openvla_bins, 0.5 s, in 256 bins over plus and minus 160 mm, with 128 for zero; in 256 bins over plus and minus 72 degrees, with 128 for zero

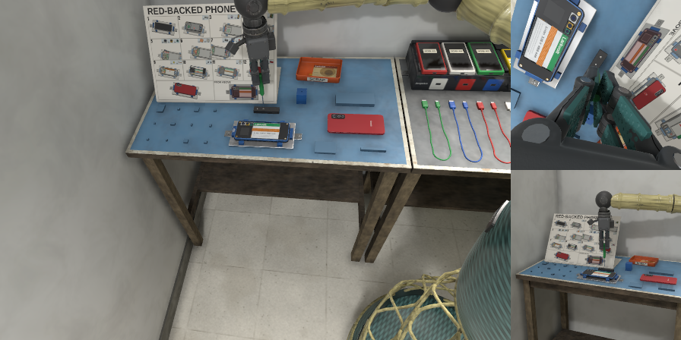R 15 -273 976, 10 58 81, -13 -80 59, 6. Base. Camera 1585, -9 -59 -81

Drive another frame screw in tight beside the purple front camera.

128 134 136 128 128 128 0 128 128 128
